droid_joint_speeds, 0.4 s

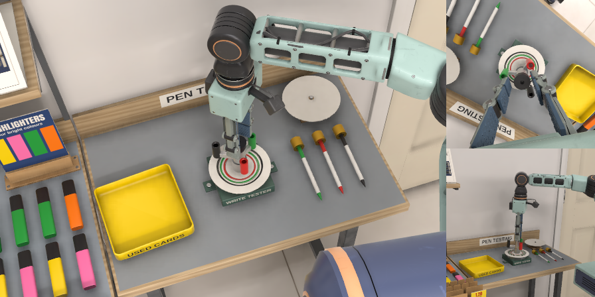R joints 27 74 90 90 -74 90 -170, 544 168 137, 0 0 -100, -80 60 0, 42. Torso joints 309. Base. Camera -150 302 1159, 55 -8 -83, -23 -97 -6

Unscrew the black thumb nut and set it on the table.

[0.00, -0.09, -0.10, 0.01, 0.09, -0.10, 1.24, 0.70, 0.002, 0.000, 0.000, 0.000]
